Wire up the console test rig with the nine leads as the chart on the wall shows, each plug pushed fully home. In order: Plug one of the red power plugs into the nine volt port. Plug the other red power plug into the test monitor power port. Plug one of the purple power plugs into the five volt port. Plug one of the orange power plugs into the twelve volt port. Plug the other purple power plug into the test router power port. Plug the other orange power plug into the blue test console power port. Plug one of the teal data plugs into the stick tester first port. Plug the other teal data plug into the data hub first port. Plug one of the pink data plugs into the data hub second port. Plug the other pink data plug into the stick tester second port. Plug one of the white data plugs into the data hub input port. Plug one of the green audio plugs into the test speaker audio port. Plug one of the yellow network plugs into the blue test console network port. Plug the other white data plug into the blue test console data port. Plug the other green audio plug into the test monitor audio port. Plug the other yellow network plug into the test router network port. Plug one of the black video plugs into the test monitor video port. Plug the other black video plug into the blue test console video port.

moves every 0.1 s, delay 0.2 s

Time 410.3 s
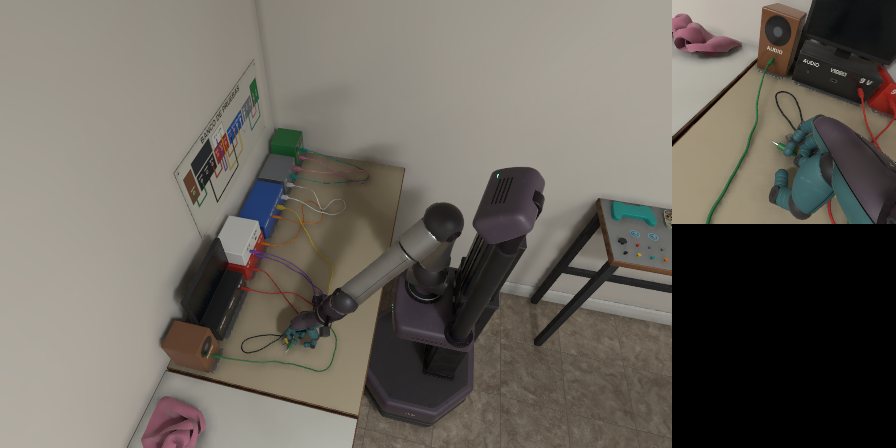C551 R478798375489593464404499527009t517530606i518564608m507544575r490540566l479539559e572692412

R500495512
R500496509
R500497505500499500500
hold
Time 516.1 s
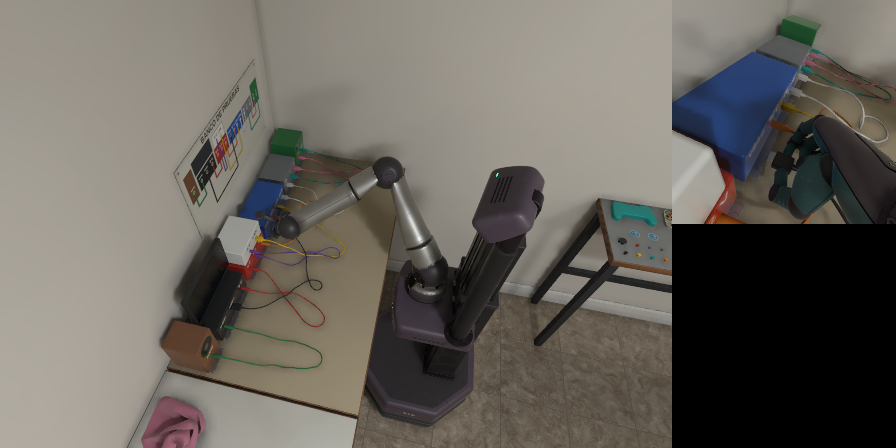C551 R450795485461592509520499598008t518530606i518562608m507545565r490542557l478541552e544712475

R495499502
R497499501500500501500
R498499500
Rt499502499r500500501l500500501
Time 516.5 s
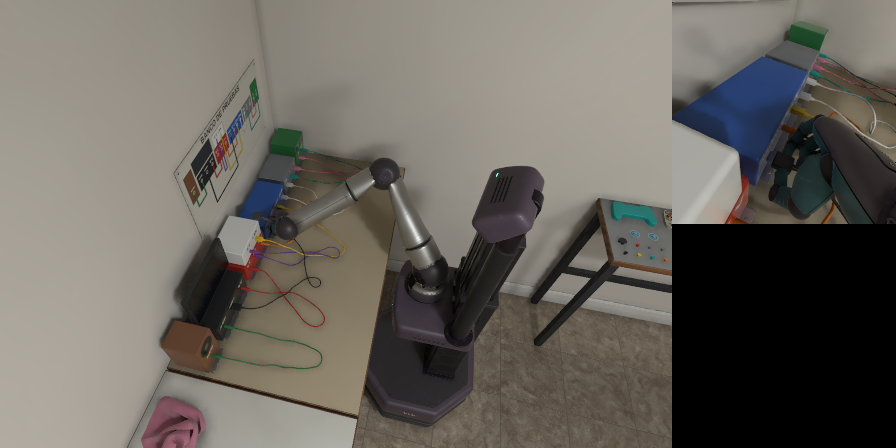C551 R447796486460591509517497599008t518530606i518562608m507545565r490542557l478541552e542713475

Ri501494497m500500499r499500500
Rt500503498i501493497r500500499l500500499
Rt500504498m500500498r500501498
Rt500505497i501492496l500501499
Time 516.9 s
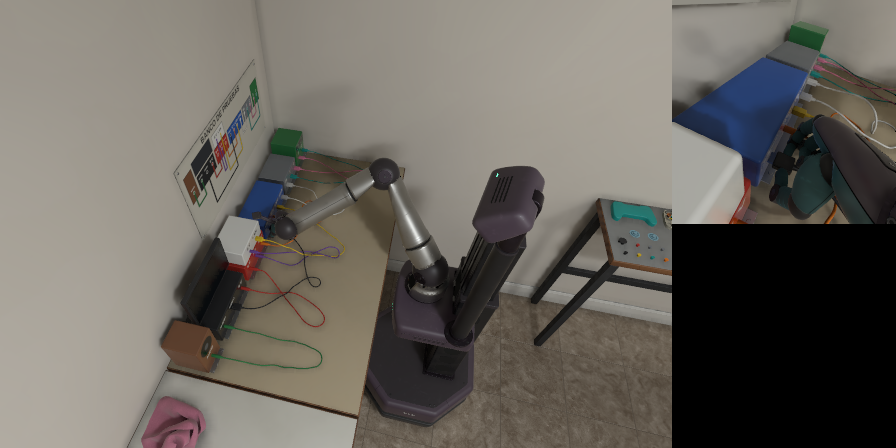C551 R446796486459591510517497598008t517530606i518562608m507545565r490542558l478541553e542714475

Rt501513493i503485491m500500501r500500501l501500501
Rt503523487i506476484
Rt504529481i507472478m500500501l501500500
R499499500500501500500m500500499r500500499
R498499500t504530480i507471477
R497499501500502500500l500500499
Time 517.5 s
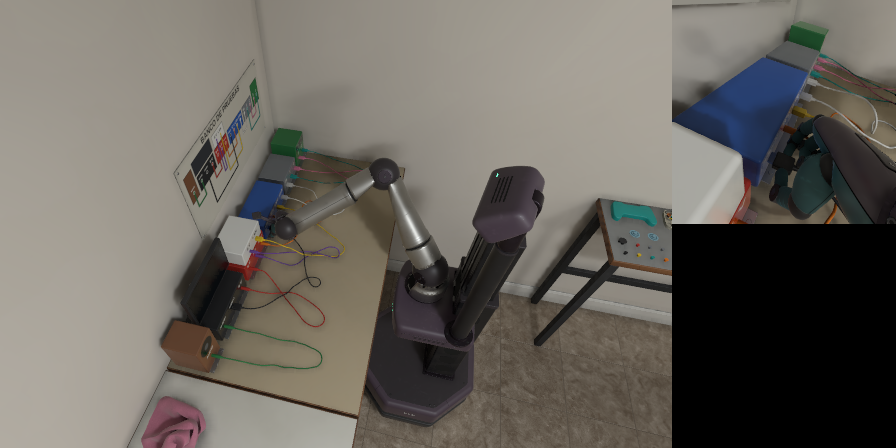C551 R446796486459591510517497598008t518531607i518562608m507545565r490542558l479541552e542714475

R497499501t504530479r500501499
R496499501500502500500
R495499500500502500500
R495499500500502500500
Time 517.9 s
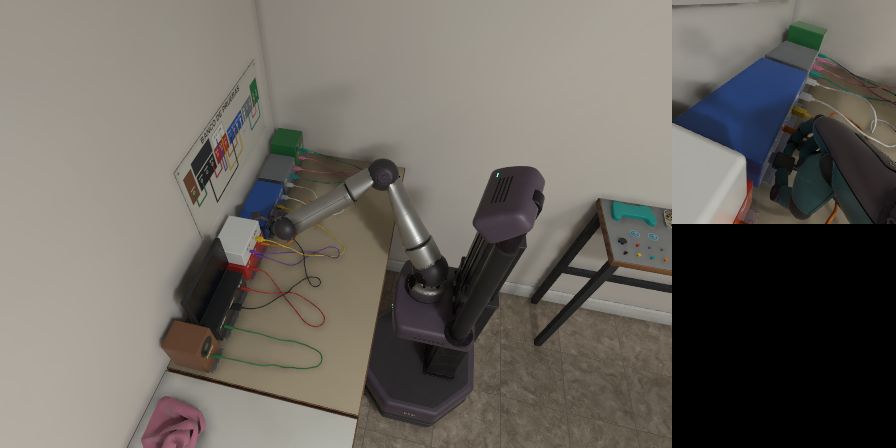C551 R446796486459591510519497598007t517531607i518563608m507545563r490543556l478542551e541714475

R494499501500502500500
R493498501500502500500
R493498501500502501500
R492498500500502501500t507528481i508469476m500501499
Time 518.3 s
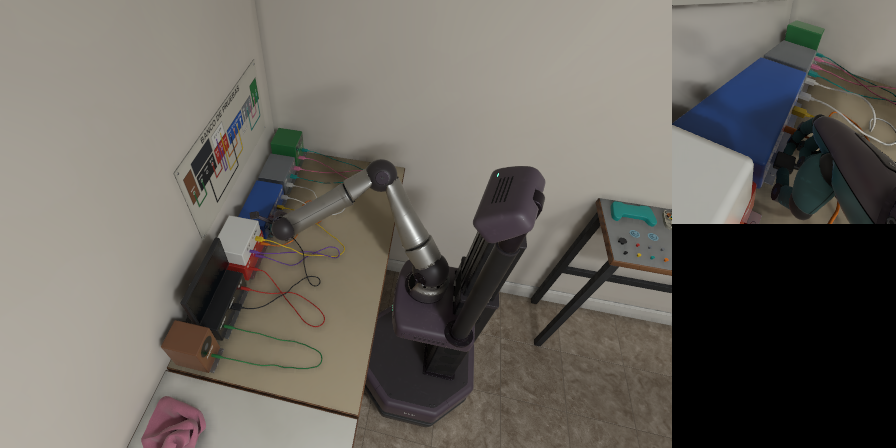C551 R445796486460591511521497598007t516532606i518563608m507545563r490543556l478542551e540715475

R492498500500502501500
R493498500500502500500
R493498501
Rt506528480
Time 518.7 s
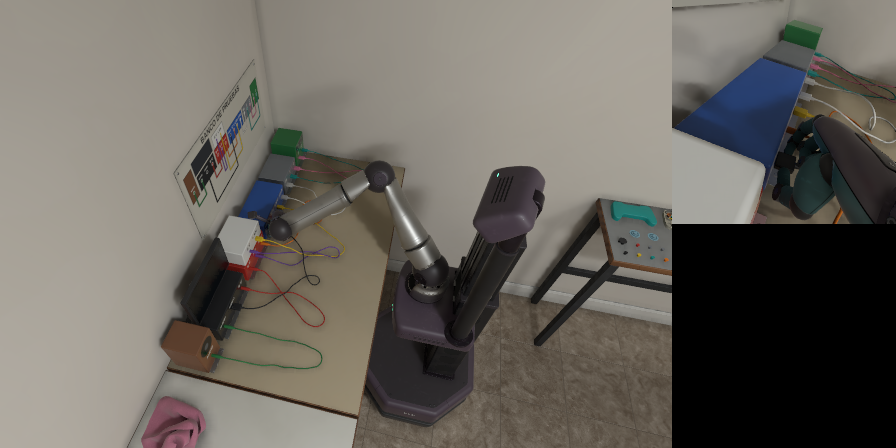C551 R444796486460591512524497597007t516533606i518564608m507545563r490543556l478542551e538716475

hold
hold
R499499501500495501500
R502499500500491501500t505523487i506474484
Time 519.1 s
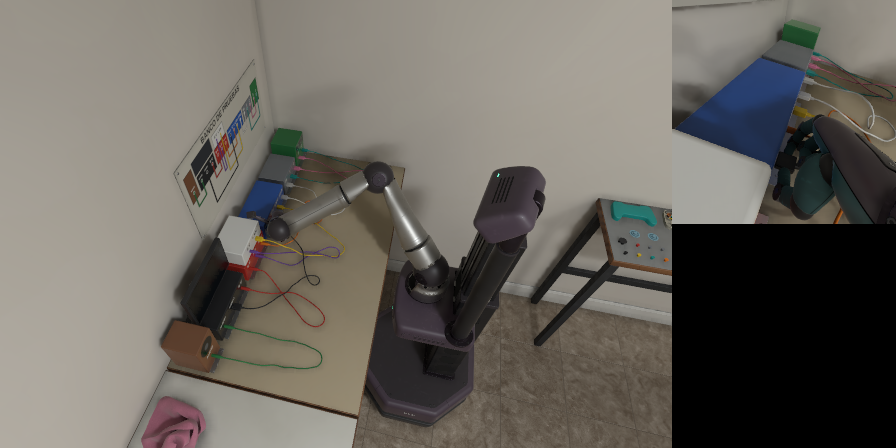C551 R444796486460591513525497597007t515533606i517564608m507546563r490543556l478542551e537716474

R503499500500491500500t502508496i502490496
Rt499499500i500501500
Rt499497499i500504500
Rt498495501i499506500
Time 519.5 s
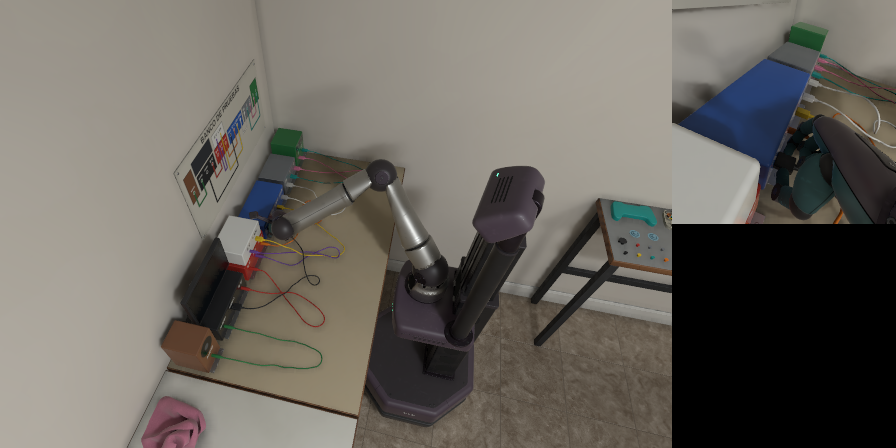C551 R444796486459591510518497598008t516532607i518563609m507546563r490543556l478542551e540715475

Rt499496501
Rt500498500i499501500m500499503r500498502l500499501
Rt501499499i500499499m500499506r500499503l500499503
R502498500t502499499r500498507l501497504
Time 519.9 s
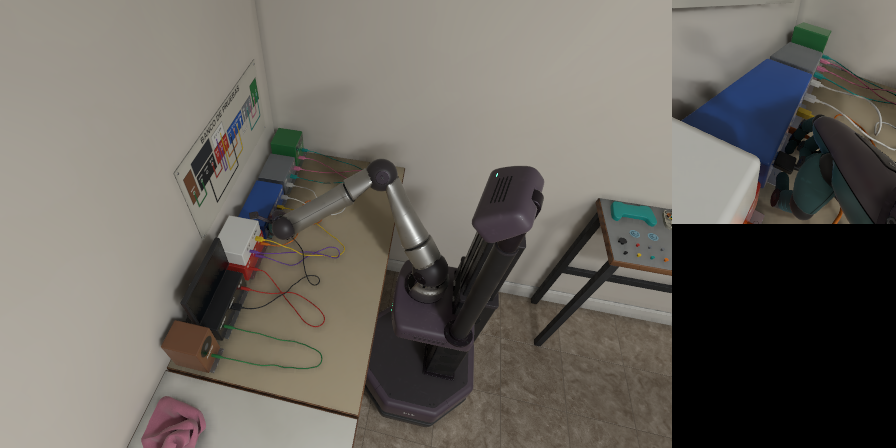C551 R444796486459591510517497599015t515527607i517569609m507546563r490543556l478541551e540714475

R509489498m500500506l501499505
R518479496m500500505r500500504
R532470494500501500500m500499505r500500502l500500502
R540468493500502500500r500500502l500500502e539474489
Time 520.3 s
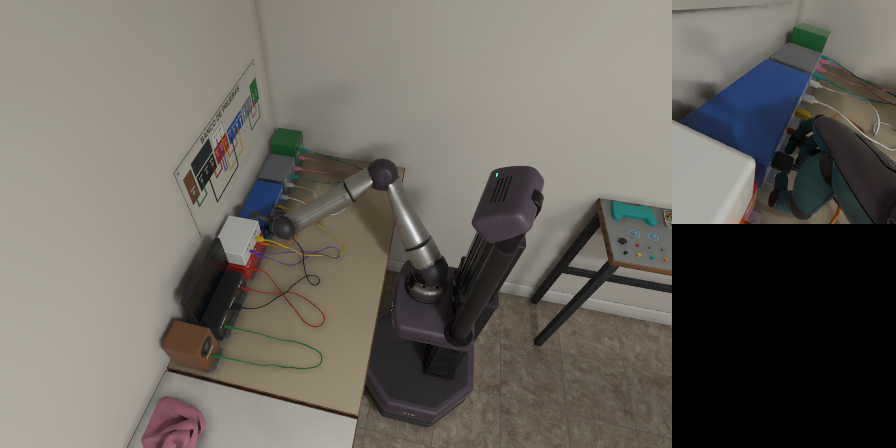C551 R445794486459591510517497599015t516526606i517568608m507544570r490541563l479539556e541714475

R533476494e531485499
R520487496l500500502e517501513
Rr500499501e505514525
Re499521530
